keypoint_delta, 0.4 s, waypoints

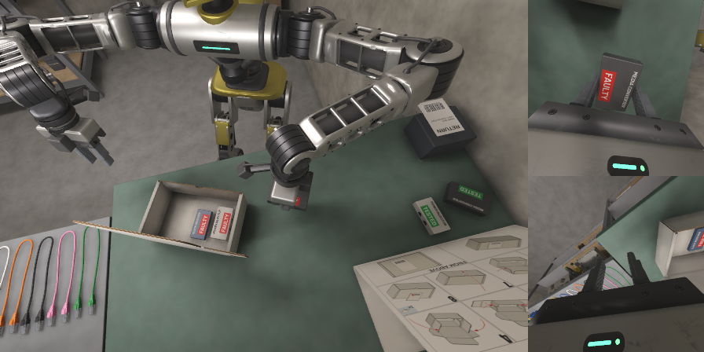R -458 491 278, -3 98 -20, 98 0 -18, 40. L 15 529 186, 0 100 0, 26 0 97, 58. Base. Camera 641, -7 91 40, 100 8 0

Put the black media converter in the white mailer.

R499500500501500500501500500 L410488494522501474477500524
